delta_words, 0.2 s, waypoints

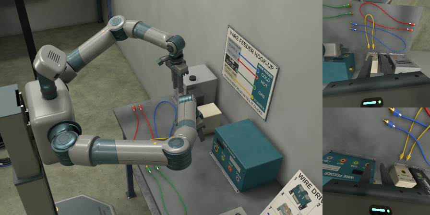R 198 1222 1269, 31 94 15, -43 0 90, 30. L 89 1058 1446, 8 99 7, -55 -1 83, 32. Base. Camera 1364, 0 63 77, 100 0 0

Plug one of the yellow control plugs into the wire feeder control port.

R left 28 down 27 away 68 tipaway 0 L left 25 down 36 away 54 tipaway 6 ccw 17 tipright 6 B500500500
